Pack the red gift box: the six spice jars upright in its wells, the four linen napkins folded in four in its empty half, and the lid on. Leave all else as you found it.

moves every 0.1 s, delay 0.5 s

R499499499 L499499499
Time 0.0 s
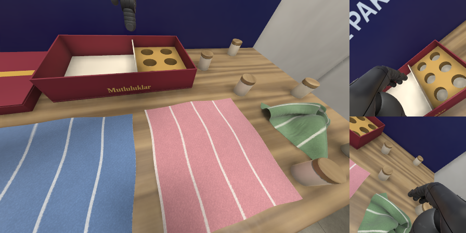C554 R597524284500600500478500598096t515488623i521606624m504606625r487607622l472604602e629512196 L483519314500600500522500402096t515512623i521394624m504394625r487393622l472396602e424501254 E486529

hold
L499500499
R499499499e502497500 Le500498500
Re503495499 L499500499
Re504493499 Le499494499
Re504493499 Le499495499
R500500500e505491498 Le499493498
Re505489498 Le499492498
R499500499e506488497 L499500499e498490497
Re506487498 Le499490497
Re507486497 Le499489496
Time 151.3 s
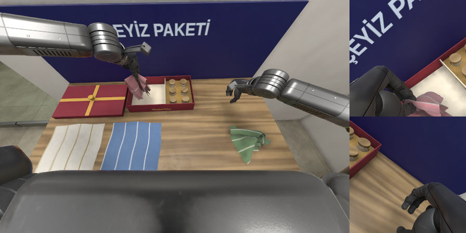C561 R571619339500600500500500600031t515524624i524570625m506570625r490540566l479539559e632564262 L457596354500600500503500400000t514463625i521450625m506451627r490457556l478458551e393524290 E500560

hold
hold
hold
hold
hold
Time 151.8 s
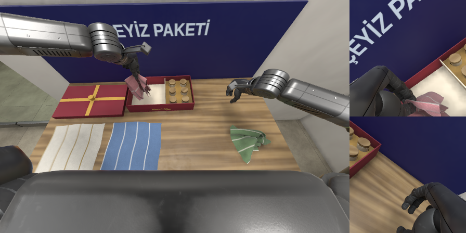C561 R571619339500600500500500600031t515524624i524570625m506570625r490540566l479539559e632564263 L457596354500600500503500400000t514463625i521450625m506451627r490457556l478458551e392524291 E500560

hold
hold
hold
hold
hold
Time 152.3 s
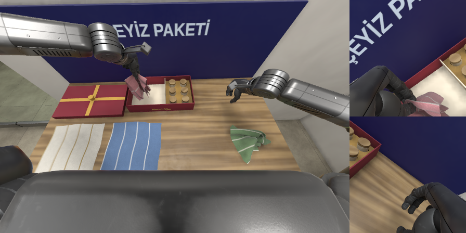C561 R571619339500600500500500600031t515524624i524570625m506570625r490540566l479539559e632564263 L457596354500600500503500400000t514463625i521450625m506451627r490457556l478458551e392524291 E500560

hold
hold
hold
hold
hold
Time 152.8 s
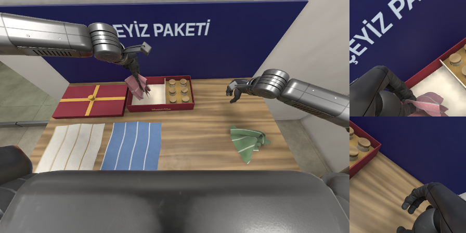C561 R571619339500600500500500600031t515524624i524570625m506570625r490540566l479539559e632564263 L457596354500600500503500400000t514463625i521450625m506451627r490457556l478458551e392524291 E500560

hold
L500506500
L500514501
L500524503
L500529504
L500533504e506516511
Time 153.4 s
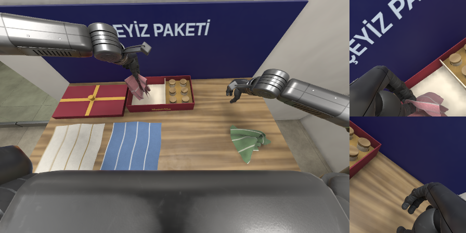C561 R571619339500600500500500600031t515524624i524570625m506570625r490540566l479539559e632564263 L457596354500600500503500400000t514463625i521450625m506451627r490457556l478458551e392524291 E500560

L500533505e507515511
L500529506
L500524506
L499520507e501519506
L499519507e500521505
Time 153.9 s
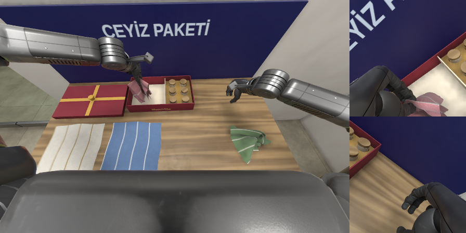C561 R571619339500600500500500600031t515524624i524570625m506570625r490540566l479539559e632564263 L458606355500600500503500400000t514463625i521450625m506451627r490457556l478458551e393528294 E500560

L498518507e500519504
L499518508
L499516509
L499515509
L499515509
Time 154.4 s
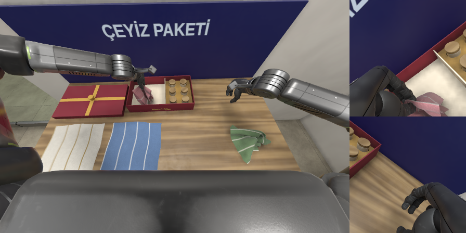C561 R571619339500600500500500600031t515524624i524570625m506570625r490540566l479539559e632564263 L458620359500600500503500400000t514463625i521450625m506451627r490457556l478458551e396536298 E500560

L499514510
L499514511
L499513511
L499513511
L499513511
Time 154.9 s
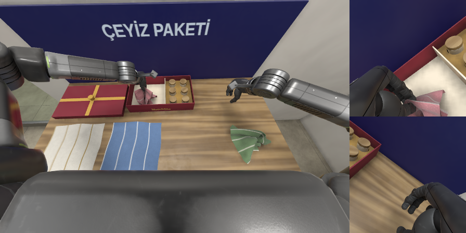C561 R571618339500600500500500600031t515524624i524570625m506570625r490540566l479539559e632564263 L458630364500600500503500400000t514463625i521450625m506451627r490457556l478458551e398545301 E500560

L499513511e510506506
L499513511
L499512510
L499512510
L499510510
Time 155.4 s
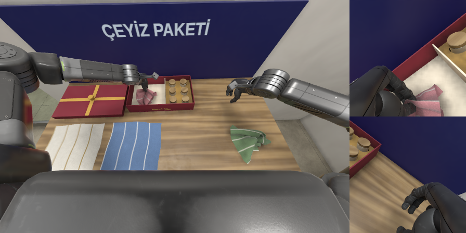C561 R571619339500600500500500600031t515524624i524570625m506570625r490540566l479539559e632564263 L457636369500600500503500400000t514463625i521450625m506451627r490457556l478458551e401549304 E500560

L499509510
L499508509
L499509509
L498509509
L499508509
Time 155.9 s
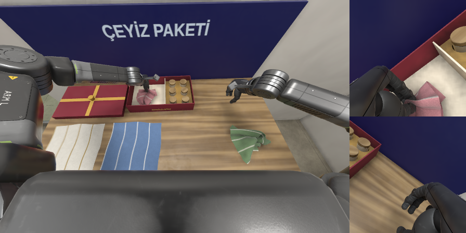C561 R571619339500600500500500600031t515524624i524570625m506570625r490540566l479539559e632564263 L457644376500600500503500400000t514463625i521450625m506451627r490457556l478458551e406554307 E500560

L499506507
L499504506
hold
hold
L499500499
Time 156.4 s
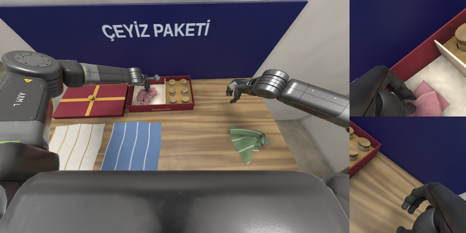C561 R571619339500600500500500600031t515524624i524570625m506570625r490540566l479539559e632564263 L457648380500600500503500400000t514463625i521450625m506451627r490457556l478458551e409557308 E500560

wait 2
L499496497
L499491496
L500485494
L500480493e493485498
L500478491e493484498
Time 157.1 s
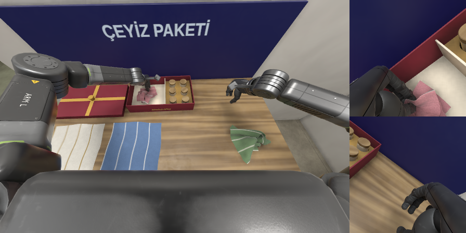C561 R571619339500600500500500600031t515524624i524570625m506570625r490540566l479539559e632564263 L457650382500600500503500400000t514463625i521450625m506451627r490457556l478458551e412559309 E500560

L500478491e493482497
L500477490e492483496
L499475490e491484495
L499475489
L500474489
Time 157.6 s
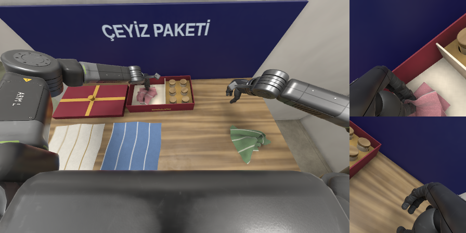C561 R571619339500600500500500600031t515524624i524570625m506570625r490540566l479539559e632564262 L457645380500600500503500400000t514463625i521450625m506451627r490457556l478458551e409556308 E500560

L500475489
L500474489
L499474488
L500474489
L500474489e494483493
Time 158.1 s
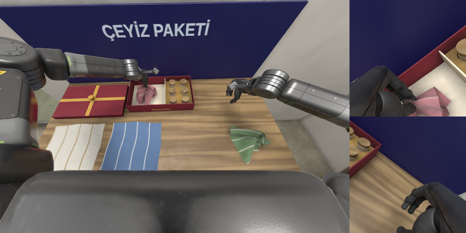C561 R571619339500600500500500600031t515524624i524570625m506570625r490540566l479539559e632564262 L457634376500600501503501400000t514463625i521450625m506451627r490457556l478458551e405548306 E500560

L500476489e495482493
L500479490e496486494
L499484492
L499491495
hold
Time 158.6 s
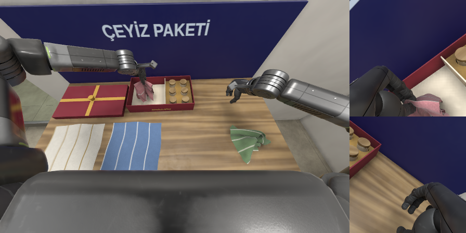C561 R571619339500600500500500600031t515524624i524570625m506570625r490540566l479539559e632564263 L457620370500600500503501400000t514463625i521450625m506451627r490457556l478458551e399539301 E500560

hold
hold
hold
Lm499499499
Lm499494500
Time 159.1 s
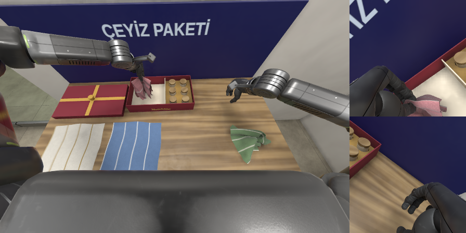C561 R571618339500600500500500600031t515524624i524570625m506570625r490540566l479539559e632564263 L457612367500600500503500400000t514463625i521450625m506451627r490457556l478458551e397534299 E500560

Lm499494500
Lm500494500
Lm500494500
Lm500494499
Lm500494499
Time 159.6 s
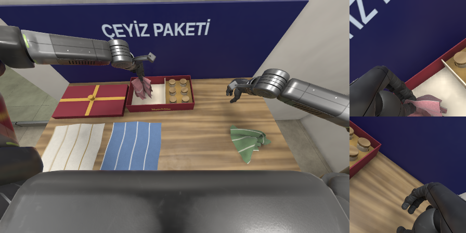C561 R571618339500600500500500600031t515524624i524570625m506570625r490540566l479539559e632564263 L457612367500600500503500400000t514462625i521450625m505450627r490457556l478458551e398534299 E500560

Lm500494499
Lm500494499
Lm500495499
Lm500498499
hold
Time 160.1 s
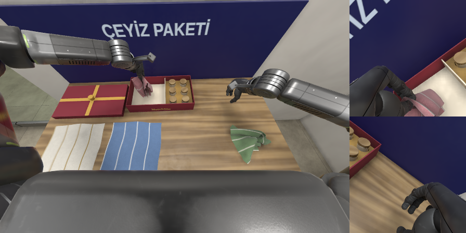C561 R571618339500600500500500600031t515524624i524570625m506570625r490540566l479539559e632564263 L457612367500600500503500400000t511454622i522447626m504437628r490457556l478458551e398534299 E500560

hold
hold
hold
hold
hold
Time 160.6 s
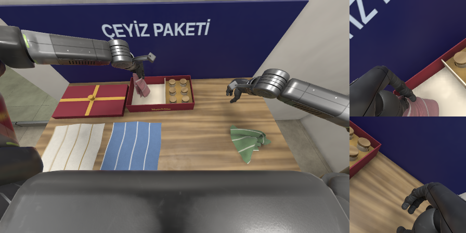C561 R571618339500600500500500600031t515524624i524570625m506570625r490540566l479539559e632564263 L457612367500600500503500400000t508447619i522448626m504429626r490457556l478458551e398534299 E500560

hold
hold
hold
hold
hold
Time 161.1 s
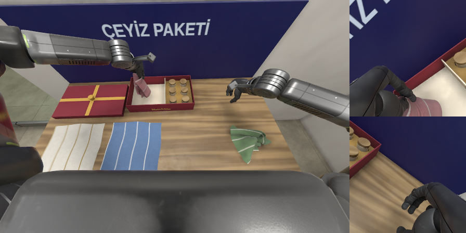C561 R571618339500600500500500600031t515524624i524570625m506570625r490540566l479539559e632564263 L457612367500600500503500400000t507447619i522448626m504429626r490457556l478458551e398534299 E500560

hold
L500494498
L500487496
L499479493
L499475491
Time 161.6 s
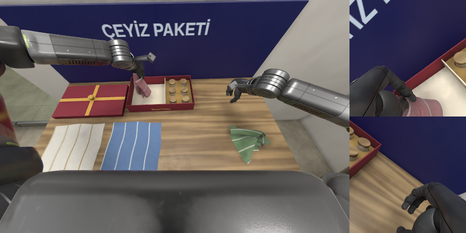C561 R571618339500600500500500600031t515524624i524570625m506570625r490540566l479539559e632564263 L457612367500600500503500400000t507447619i522448626m504429626r490457556l478458551e398534299 E500560

L499472490
L499473491
L500477493e497487493
L499484495
L500492496
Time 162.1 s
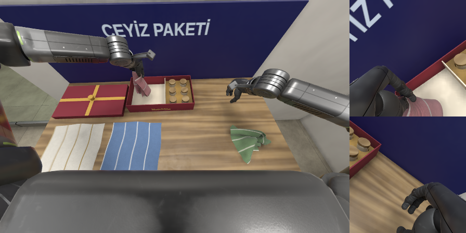C561 R571618339500600500500500600031t515524624i524570625m506570625r490540566l479539559e632564262 L458608366500600500503500400000t507447619i522448626m504429626r490457556l478458551e397533298 E500560

L499496498
hold
hold
hold
B498497500
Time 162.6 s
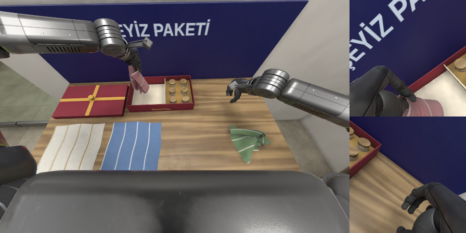C561 R571619339500600500500500600031t515524624i524570625m506570625r490540566l479539559e632564263 L458597362500600500503500400000t507447619i522449626m504429626r490457556l478458551e394527294 E500560

B492489500
B482476500
B473464500
B467456500
B464452500
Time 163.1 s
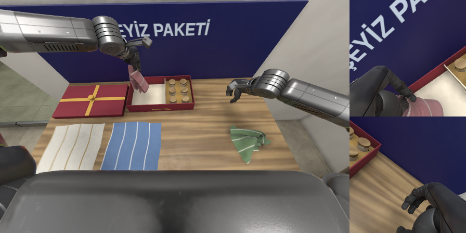C561 R571619339500600500500500600031t515524624i524570625m506570625r490540566l479539559e632564263 L457596362500600500503500400000t507447619i522449626m504429626r490457556l478458551e394527294 E500560

B464452500
B467455500
B473463500
B480473499
B490487500
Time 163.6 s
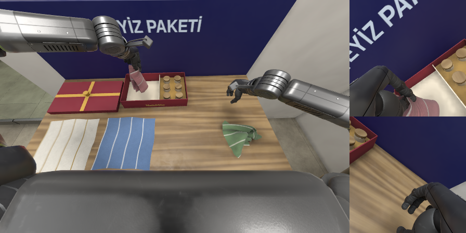C561 R572618338500600500500500600031t515524624i524570625m506570625r490540566l479539559e634564261 L459596361500600500503500400000t507447619i522449626m504429626r490457556l478458551e396526293 E500560

hold
hold
hold
hold
L505497497
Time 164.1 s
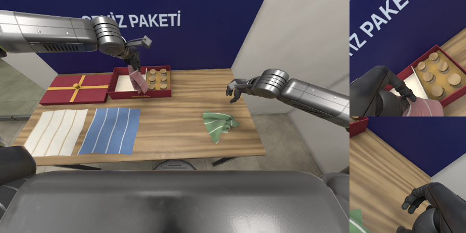C561 R570619339499600501500499600031t515524624i524570625m506570625r490540566l479539559e630564264 L457596362499600501503501400000t507447619i522449626m504429626r490457556l478458551e392527295 E500560

hold
hold
hold
hold
hold
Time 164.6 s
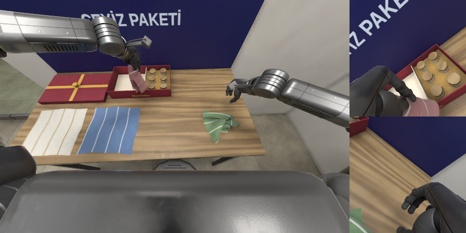C561 R571619339500600500500500600031t515524624i524570625m506570625r490540566l479539559e633564262 L458596362500600500503500400000t507447619i522449626m504429626r490457556l478458551e395527293 E500560

L502501491500503500500
L505504482500506500500
L509508472500510500500
L511511466500513500500
L512512461500514500500e488504491
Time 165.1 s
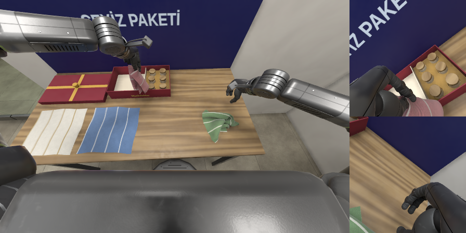C561 R571619339500600500500500600031t515524624i524570625m506570625r490540566l479539559e632564263 L458596362500600500503500400000t507447619i522449626m504429626r490457556l478458551e394527294 E500560

L512513461500514499500e490504492
L513513461500515499500
L512514462499514500500
L511517465499512500500
L510520469500509500500
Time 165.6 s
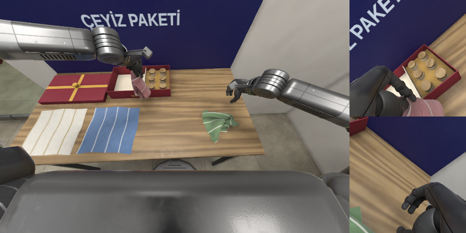C561 R571619339500600500500500600031t515524624i524570625m506570625r490540566l479539559e632564263 L461599352500600500491500400000t507447619i522449626m504429626r490457556l478458551e391528292 E500560

L510523472500506500500
L510524474500505500500e503513508
L510525478499505500500
L510525484500504500500
L511523493500502500500
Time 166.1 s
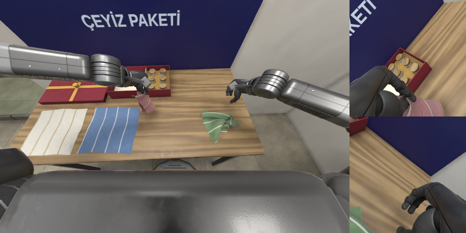C561 R571619339500600500500500600031t515524624i524570625m506570625r490540566l479539559e632564263 L467607334500600500468500405000t507447619i522449626m504429626r490457556l478458551e387532289 E500560

L510520500
L510517506
L509516509
L509516510e513510511
L509516510e514508511
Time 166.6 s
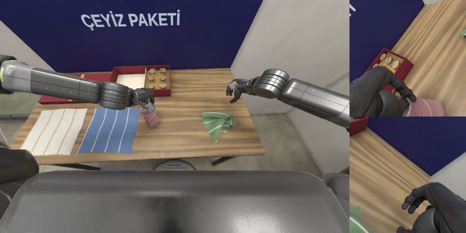C561 R571619339500600500500500600031t515524624i524570625m506570625r490540566l479539559e632564263 L472619322500600500459500409000t507447619i522449626m504429626r490457556l478458551e389540293 E500560

L509516510
L510514510
L511513511
L511512512
L512511512
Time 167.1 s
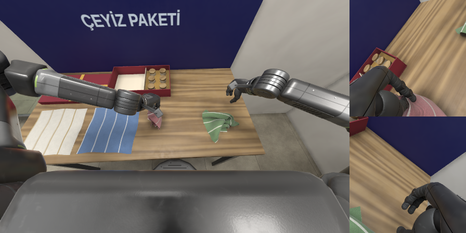C561 R571619339500600500500500600031t515524624i524570625m506570625r490540566l479539559e632564263 L477628325500600500458500409000t507447619i522449626m504429626r490457556l478458551e395547299 E500560

L512511512
L512510512
L513510513
L513509513e516505508
L512510513e515506507
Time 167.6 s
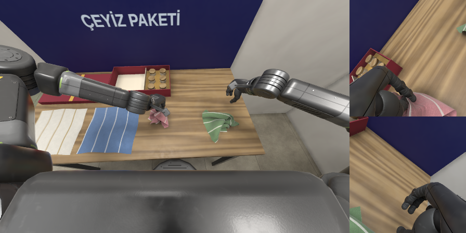C561 R571619339500600500500500600031t515524624i524570625m506570625r490540566l479539559e632564263 L483636330500600500458500409000t507447619i522449626m504429626r490457556l478458551e402552304 E500560

L512510513e517506507
L512510513
L512510513
L512509512
L510507510
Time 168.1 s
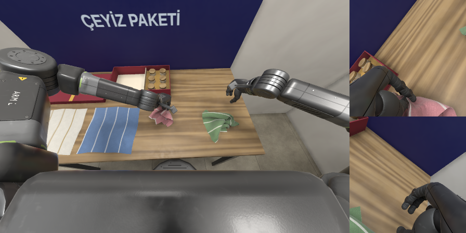C561 R571619339500600500500500600031t515524624i524570625m506570625r490540566l479539559e632564263 L490642337500600500458500409000t507447619i522449626m504429626r490457556l478458551e410556308 E500560

L507505507
hold
L500500501
hold
L499499499
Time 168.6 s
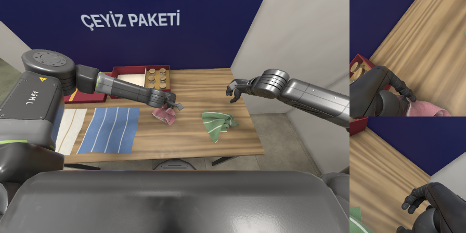C561 R571619339500600500500500600031t515524624i524570625m506570625r490540566l479539559e632564263 L496647344500600500458500409000t507447619i522449626m504429626r490457556l478458551e418559311 E500560

hold
Lt510526506i502490499m502511499r500503510l501503508
Lt512536505i503479497m503507499
Lt514543505i503474498m502502499
Lt505523501i501481499m500495500r500500502
Lt498501500i500496501m499494500l500500501
Lt495492500i499503502
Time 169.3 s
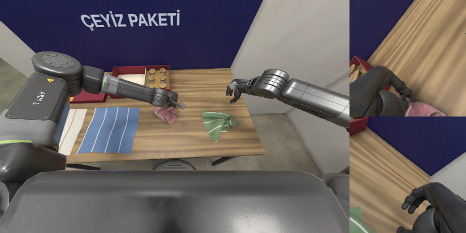C561 R571619339500600500500500600031t515524624i524570625m506570625r490540566l479539559e632564263 L498649346500600500458500409000t507447619i522449626m504429626r490457556l478458551e420561312 E500560

Lt496491500i499505502
Li499498501m500501500
Lt500489498i500502499m500506499r500499499l500500499
Lt501483496i499506498m500510497r500500497l501500497
Lt500502500i500502500m500498500r500500501l501500500
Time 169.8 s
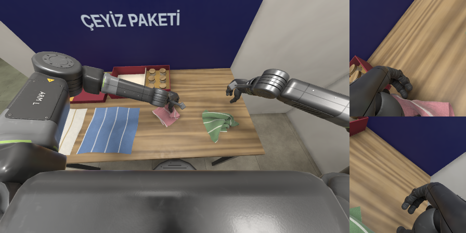C561 R571619339500600500500500600031t515524624i524570625m506570625r490540566l479539559e632564263 L498649346500600500458500409043t519486624i524425624m506431625r490460566l479461559e420561312 E500560

Lt500503501m500499501r500500501l500500501
Lt500500501i500501501m500501501r500499499l500499499
Lt500496500i500502500m500503500r500500497l500500497
Lt500505501i501500500m500495501r500500501l500500501
Ll500500502
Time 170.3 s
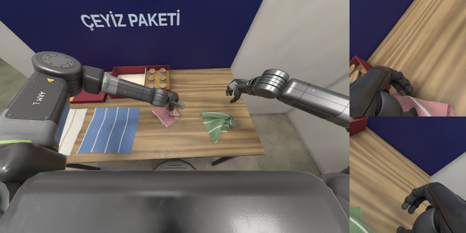C561 R571619339500600500500500600031t515524624i524570625m506570625r490540566l479539559e632564263 L498649346500600500458500409021t516469623i523430624m506435624r490460564l479461558e420561312 E500560

L499497499r500500502l500500502
L499494499i500499500r500500501l500500501
L499490499
L499486500
L499483500e499486501
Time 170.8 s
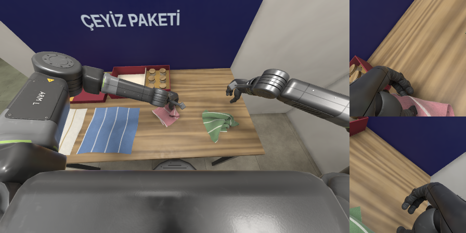C561 R571619339500600500500500600031t515524624i524570625m506570625r490540566l479539559e632564263 L498649346500600500458500409022t515470624i523432625m506435625r490460563l479461557e420561312 E500560

L499482499
L499482499
L498482499
L496481498
L492480498
